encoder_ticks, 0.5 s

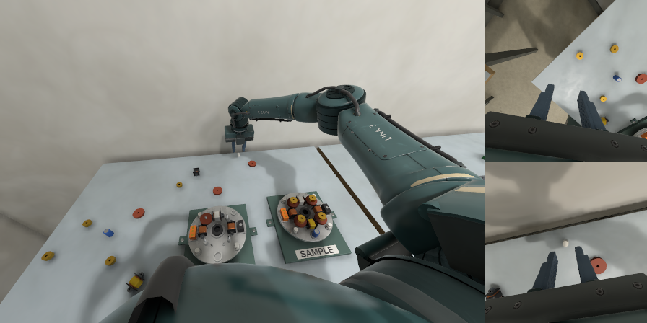R joints 92 24 -113 58 -86 64 -132, 639 -213 858, 21 -4 -98, -22 -98 0, 30. L joints 104 84 -96 108 -86 97 -134, 381 429 980, 0 0 -100, 36 -93 0, 40. Torso joints 366. Base. Camera 107 -29 1300, 69 -26 -68, -35 -94 0
3099,2322,765,2713,1073,2776,547,30,3229,3000,953,3281,1067,3150,521,40,366,0,0,2048

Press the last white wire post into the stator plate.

3083,2318,768,2688,1070,2755,514,30,3229,3000,953,3281,1067,3150,520,40,367,0,0,2048
